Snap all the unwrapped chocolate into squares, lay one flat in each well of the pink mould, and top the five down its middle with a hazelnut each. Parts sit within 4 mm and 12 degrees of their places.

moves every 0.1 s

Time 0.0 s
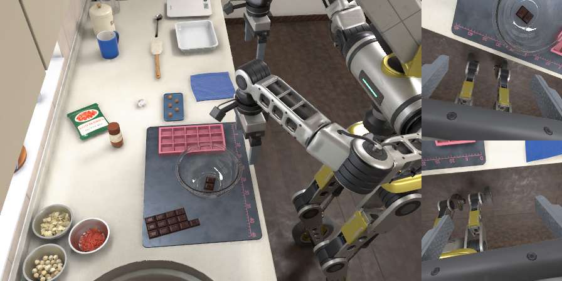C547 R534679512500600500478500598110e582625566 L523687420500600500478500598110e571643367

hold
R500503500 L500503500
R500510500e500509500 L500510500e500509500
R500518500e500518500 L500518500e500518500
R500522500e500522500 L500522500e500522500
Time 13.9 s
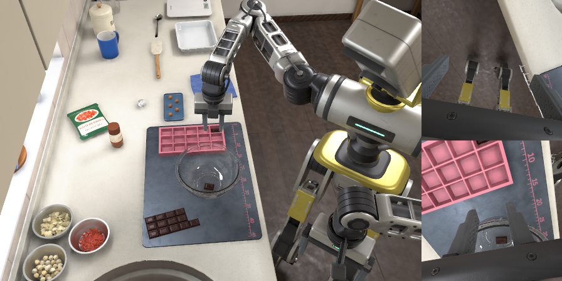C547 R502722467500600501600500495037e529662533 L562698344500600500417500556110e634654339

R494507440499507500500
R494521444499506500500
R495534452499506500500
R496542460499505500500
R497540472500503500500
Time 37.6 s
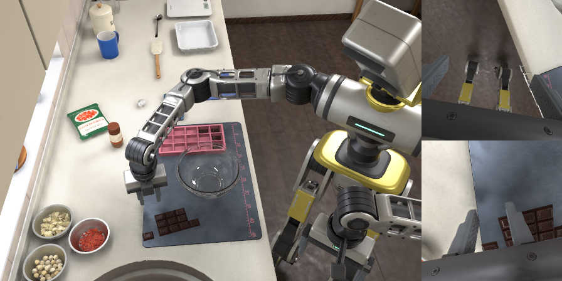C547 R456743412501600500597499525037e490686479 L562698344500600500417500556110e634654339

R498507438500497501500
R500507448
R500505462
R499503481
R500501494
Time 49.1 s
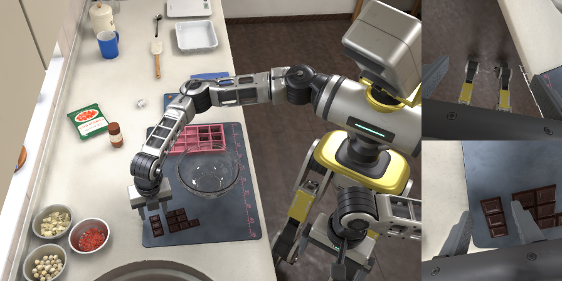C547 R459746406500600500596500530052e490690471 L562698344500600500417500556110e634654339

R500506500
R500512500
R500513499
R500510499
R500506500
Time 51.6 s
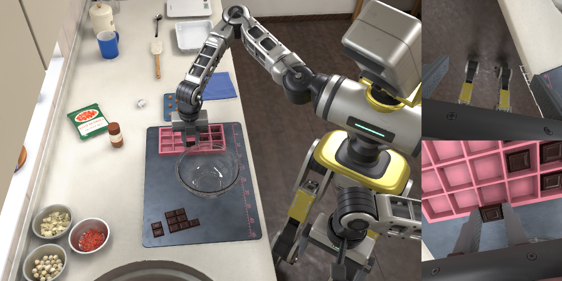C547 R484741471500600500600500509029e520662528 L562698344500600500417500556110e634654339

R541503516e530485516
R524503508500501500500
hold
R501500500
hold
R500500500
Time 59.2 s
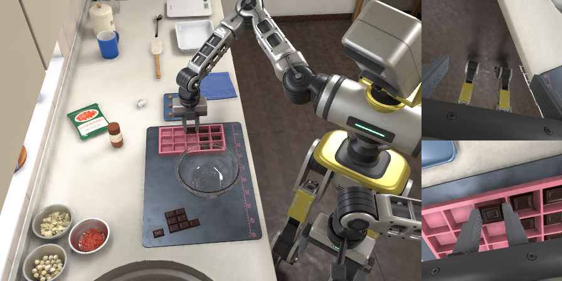C547 R483747493500600500600500508029e532657533 L562698344500600500417500556110e634654339

hold
hold
hold
R500499500
R500496500
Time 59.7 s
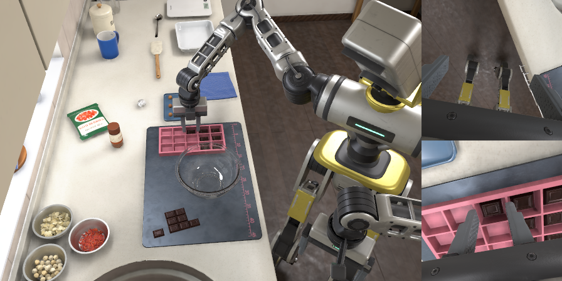C547 R483747493500600500600500508037e532657533 L562698344500600500417500556110e634654339

R499492498
R493488488
R485486476500499500500
R476489460500497500500
R471494447500496500500e455522476
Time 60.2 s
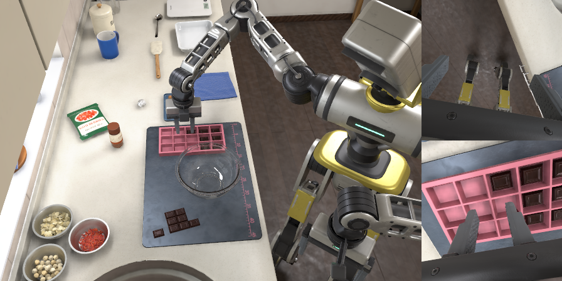C547 R477741482500600500599500510037e524659530 L562698344500600500417500556110e634654339

R470498441500496500500e452530470
R470499439500496500500
R473500438500495500500
R477501437500495500500
R483502436500495501500
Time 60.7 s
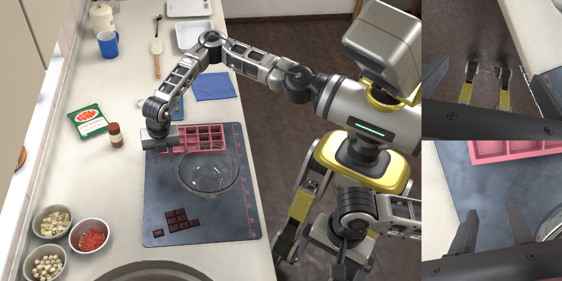C547 R462740448501600500598499518037e500676508 L562698344500600500417500556110e634654339

R488503435500495501500
R494505434500495501500
R500506433500495501500
R505507434500496501500e490514441
R508508436499497501500
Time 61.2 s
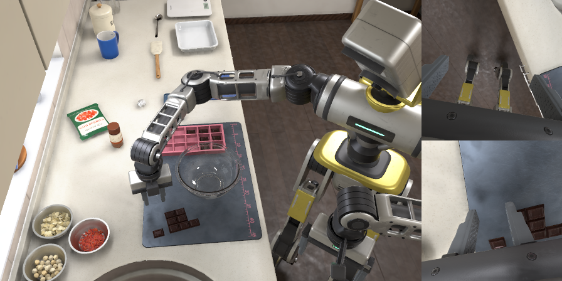C547 R460743412501600501596499527037e490689477 L562698344500600500417500556110e634654339

R509508446499497501500
R508507460
R504504479
R502502494
R500500500
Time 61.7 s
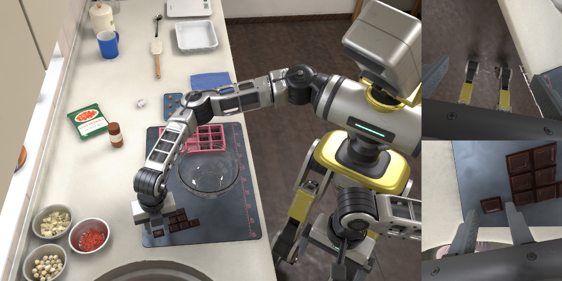C547 R463746394500600500596500529037e490692461 L562698344500600500417500556110e634654339

hold
R500501500
R500507500
R500513500
R500513500
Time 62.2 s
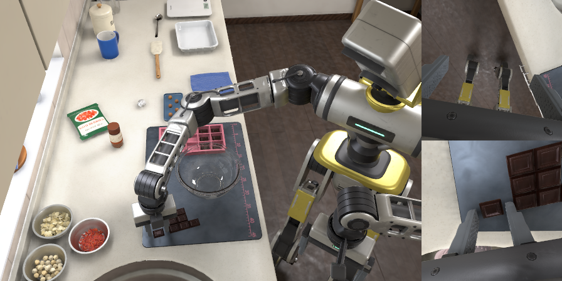C547 R463749394500600500596500529037e491693461 L562698344500600500417500556110e634654339

R500509500
R500505500
R500502500500500500490
hold
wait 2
R500499500500500500497
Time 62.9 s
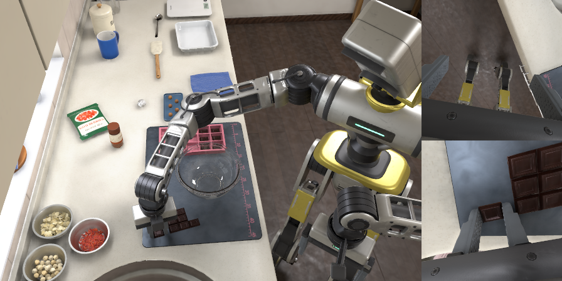C547 R463751394500600500596500529029e491694460 L562698344500600500417500556110e634654339

R500496500
R500490502
R498482509500501500500
R496477519500502500500
R493480537500503500500
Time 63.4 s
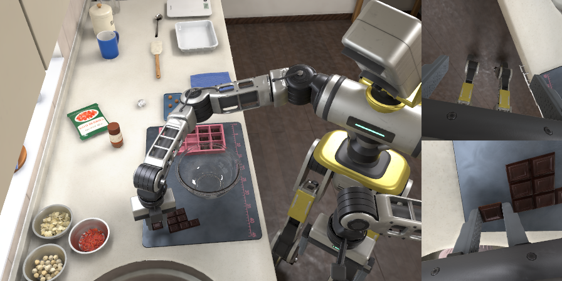C547 R462744398500600500596500528029e490691465 L562698344500600500417500556110e634654339

R492486554500503500500
R493493562500504499500
R495497563500505499500
R499499563500505500500
R504500563500505500500
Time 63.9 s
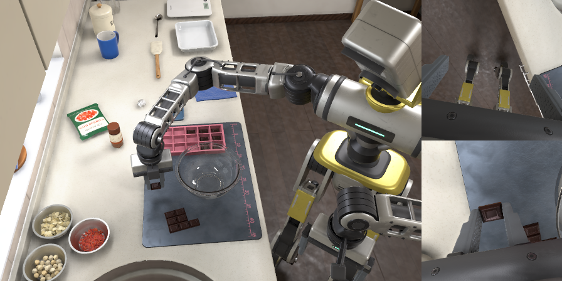C547 R459740431499600499598501520029e493683495 L562698344500600500417500556110e634654339

R510501563500505499500
R516501561501505499500
R523501559501505499500
R528502557500504500500e538468540
R533503554500504500500e542473537
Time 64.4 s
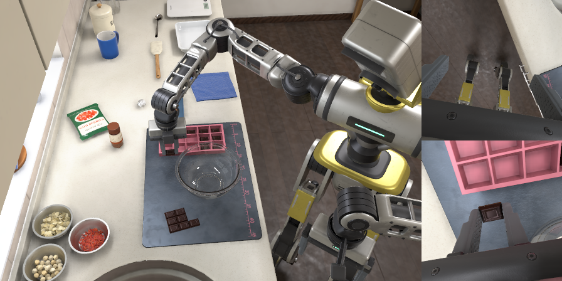C547 R469741464500600500599500511029e510667520 L562698344500600500417500556110e634654339

R536503550500504499500
R532503540
R525503529
R513502515
hold
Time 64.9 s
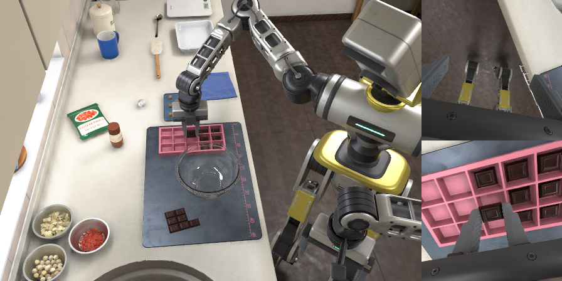C547 R484742483500600500600500508029e528657531 L562698344500600500417500556110e634654339

R500500500
hold
R500501500
R500506500
R500511500
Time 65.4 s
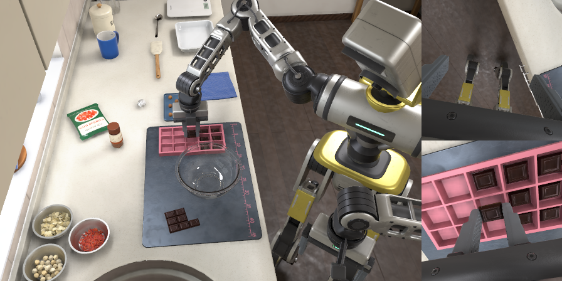C547 R484743483500600500600500508029e528657531 L562698344500600500417500556110e634654339

R500510500
R500507501
hold
R500501500500501500508
hold
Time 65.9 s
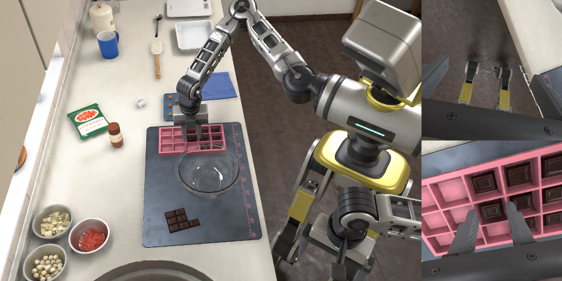C547 R484747483501600500600499507037e526657531 L562698344500600500417500556110e634654339

hold
hold
R500499500
R500496500
R499492498500499500540
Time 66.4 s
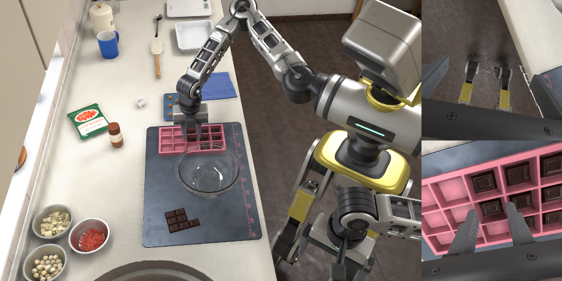C547 R484745483501600500600499507037e527657531 L562698344500600500417500556110e634654339

R494488491500494501540
R488486481500487500537
R479489466500478500500
R474494455500470500500e462525478
R473498450500465500500e461529474
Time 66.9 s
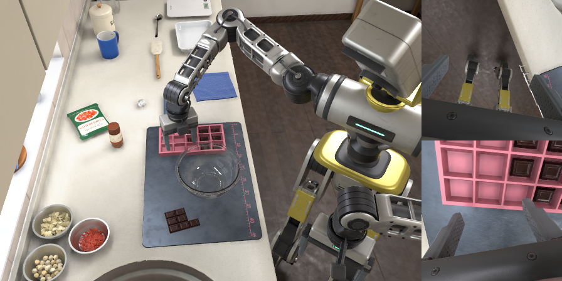C547 R476740469500600500592500539079e516663525 L562698344500600500417500556110e634654339

R475499450500463500500
R479500451500462500500
R482501451500462501500
R486502451499462501500
R491502449499462500500
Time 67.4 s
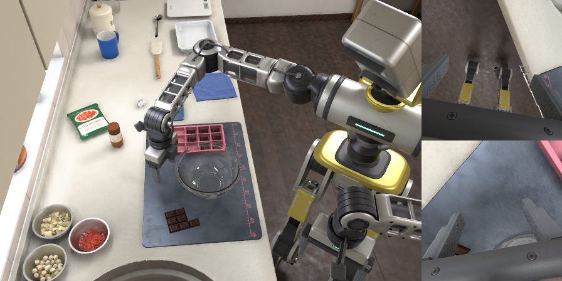C547 R464741439501600500537500593079e498678505 L562698344500600500417500556110e634654339

R498504447500462501500
R505506445500463501500
R511508444500466500500
R515509446500470500500e492512456
R516508457500481501500
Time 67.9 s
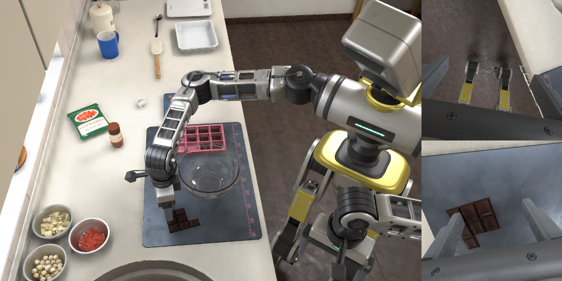C547 R469744409501600501475500597079e490689480 L562698344500600500417500556110e634654339

R513506469499491501500
R508504484
hold
hold
hold
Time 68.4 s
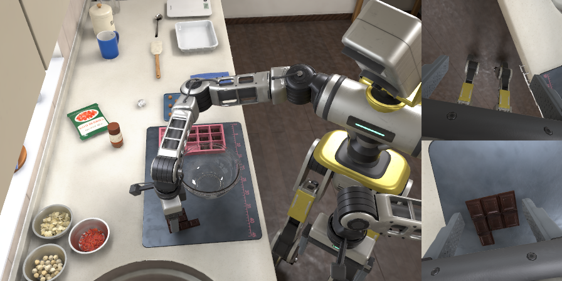C547 R472746403500600500470500596079e490691473 L562698344500600500417500556110e634654339

R500507500
R500513500
R500513500
R500509500
R500506500
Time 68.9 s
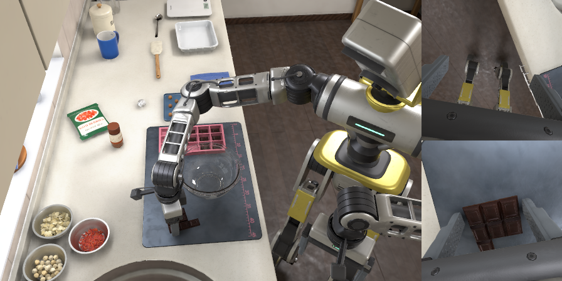C547 R472751403500600500471500596079e490692473 L562698344500600500417500556110e634654339

R500503500500500500497
hold
R500500500
R500500500500500500497
hold
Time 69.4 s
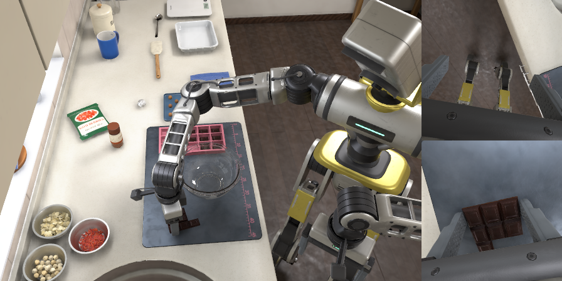C547 R472751403500600500471500596073e490692473 L562698344500600500417500556110e634654339

R500500500500500500497
R500500500500500501500
R499499500499500505500
R498499500497500508500
R493500498499500502500
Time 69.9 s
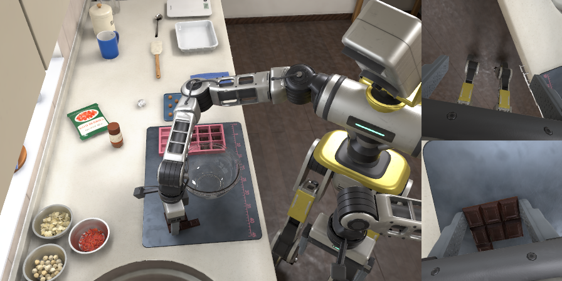C547 R471751403493600498470500596071e490692475 L562698344500600500417500556110e634654339

R488501497502500493500
R490501496502500493500
R496500498501500498508
hold
hold
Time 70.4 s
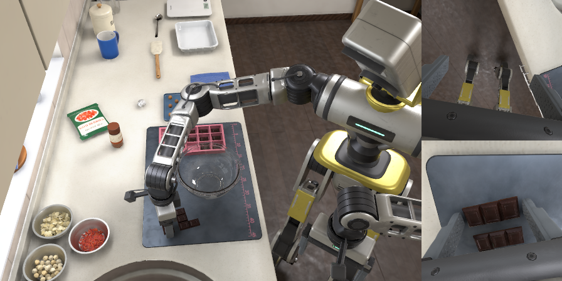C547 R468751402500600500471500596079e490693471 L562698344500600500417500556110e634654339

hold
R500499500
R500495500
R500490500500503500497
R499489501500518500500
R499491501500533500500
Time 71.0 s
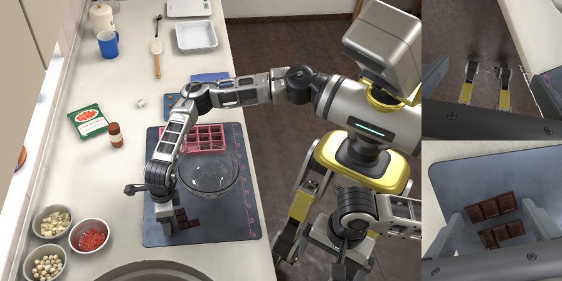C547 R468747402500600500489500599079e490692471 L562698344500600500417500556110e634654339

R499494502500540500500
R499496504500542500500
R499498506500542500497
R499499506500542500500
R498500506500542500497
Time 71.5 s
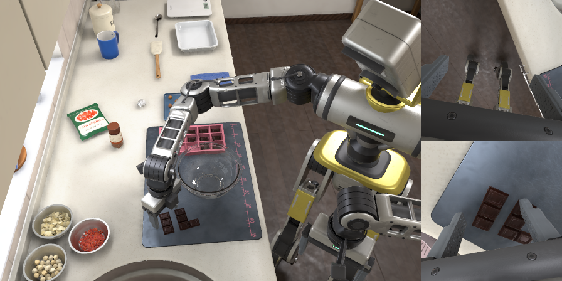C547 R467746405500600500557500582073e490692473 L562698344500600500417500556110e634654339

R498500506500542500500
R498500507500540500497
R498500508500535500500
R499500506500521500497
R500500502500507500500
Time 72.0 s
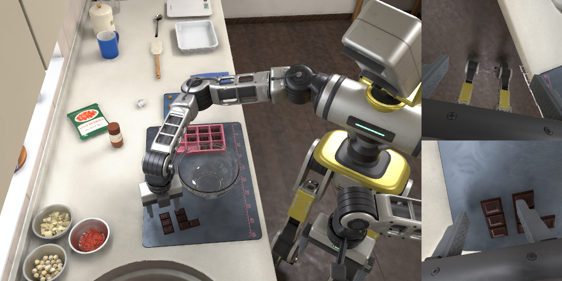C547 R466746408500600500595500530064e490692476 L562698344500600500417500556110e634654339

R500500500500501500497
hold
R500500500500500500497
hold
R500500499500500500497
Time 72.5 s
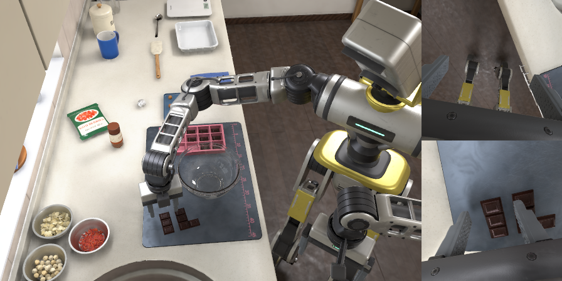C547 R466746408500600500596500529058e490692476 L562698344500600500417500556110e634654339

R500501499500500500479
R500507500
R501513500
R501513500
R500509500
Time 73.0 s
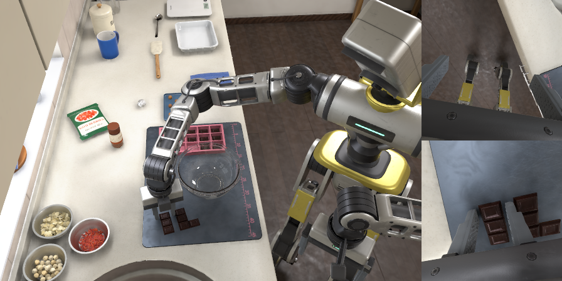C547 R467750408500600500596500529037e491693476 L562698344500600500417500556110e634654339

R499505500
R500502500500500500490
R500501500
hold
hold
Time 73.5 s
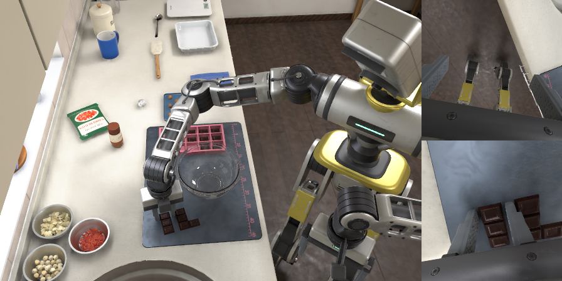C547 R466751408500600500596500529037e491694476 L562698344500600500417500556110e634654339

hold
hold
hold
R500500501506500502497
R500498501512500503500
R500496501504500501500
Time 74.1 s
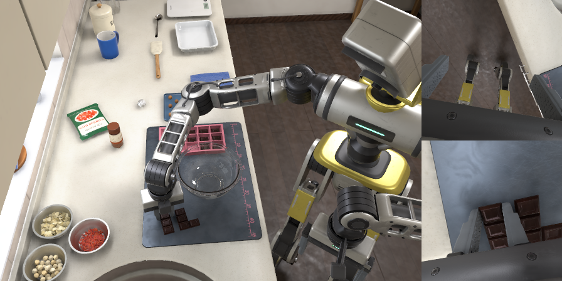C547 R466751408498600509596500529029e491694472 L562698344500600500417500556110e634654339

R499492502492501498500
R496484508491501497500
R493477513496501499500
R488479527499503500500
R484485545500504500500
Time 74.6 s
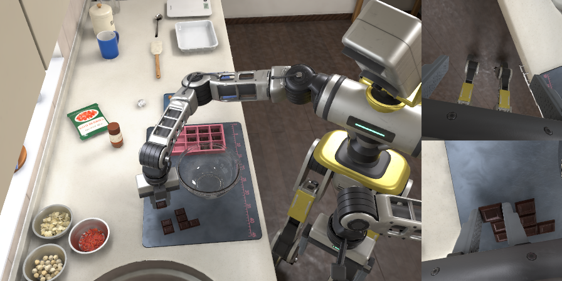C547 R463742415500600500596500526029e491689482 L562698344500600500417500556110e634654339

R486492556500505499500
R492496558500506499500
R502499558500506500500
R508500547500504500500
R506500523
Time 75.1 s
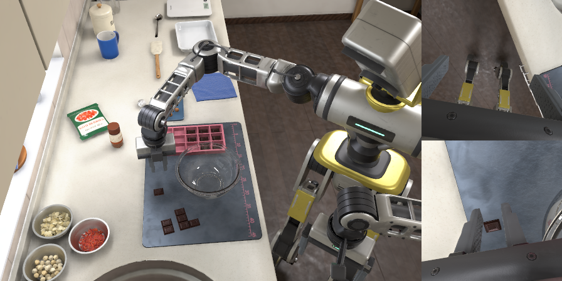C547 R460740443500600500598500517026e499678506 L562698344500600500417500556110e634654339

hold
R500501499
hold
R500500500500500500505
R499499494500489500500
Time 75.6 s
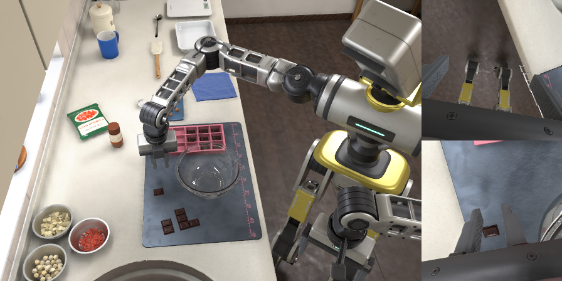C547 R461740446500600500599500517026e499677507 L562698344500600500417500556110e634654339

R499497487500473500500
R499497484500464500500
R498498484500461500500
R498501485500460500500
R498503485500460501500
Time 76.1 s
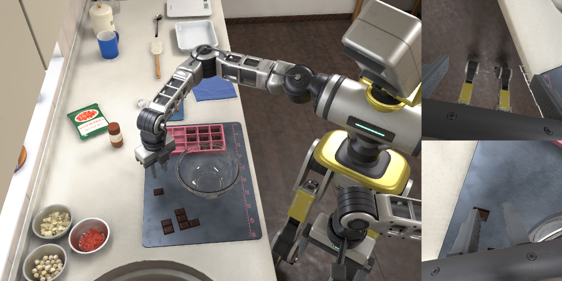C547 R460739438501600500568500573031e496681501 L562698344500600500417500556110e634654339

R499506486500459501500
R499508487500459500500
R499512487500463500500
R499514487500468500500
R499511492500479500500
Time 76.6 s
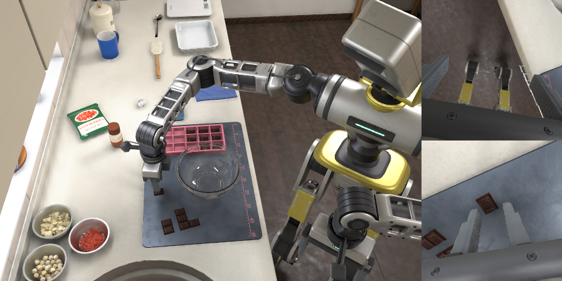C547 R460745431500600500504500600031e494686494 L562698344500600500417500556110e634654339

R499505497500491500500
hold
hold
R501506499500492500500
R502512499500484500500
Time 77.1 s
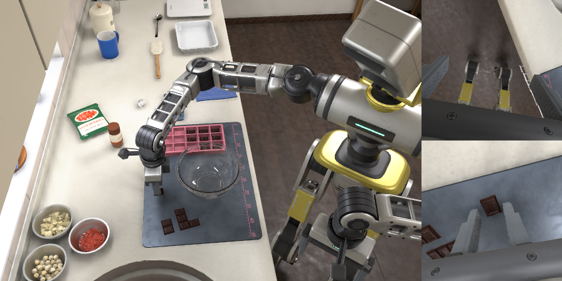C547 R460746430500600500494500600031e493687493 L562698344500600500417500556110e634654339

R501512499500488500500
R500509500
R500506500
R501502500500500500489
hold
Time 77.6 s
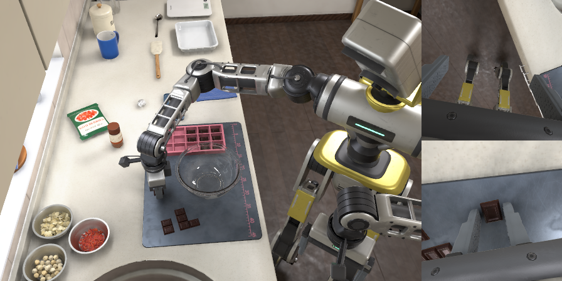C547 R460751430500600500480500598029e494688493 L562698344500600500417500556110e634654339

R500500500
hold
R500499500
R500495500
R500490501
R501481506500501500500
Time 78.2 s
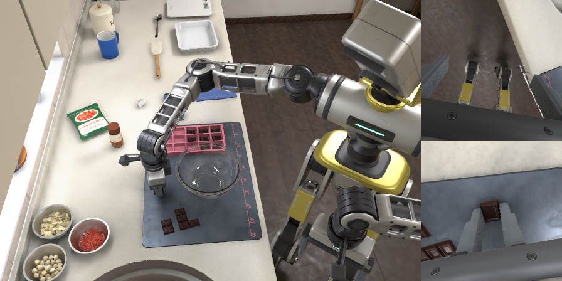C547 R460750430500600500480500598023e494687493 L562698344500600500417500556110e634654339

R502475515500502500500
R507479534500503500500
R512487552500504500500
R518494560500505500500
R524499559500505500500e535461545
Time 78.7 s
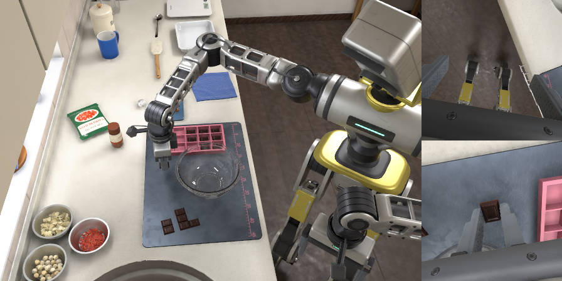C547 R465740451499600500486500599023e502673512 L562698344500600500417500556110e634654339

R532502553500505499500e538464538
R539504546500504499500e539466531
R537505535500503499500
R530504522
R517503511
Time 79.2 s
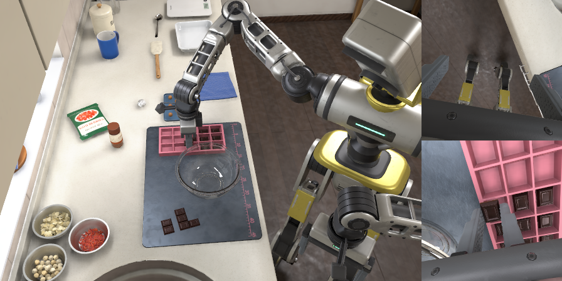C547 R484742473500600499493501600023e521656527 L562698344500600500417500556110e634654339

hold
hold
R500500500
R500501500
R500506500
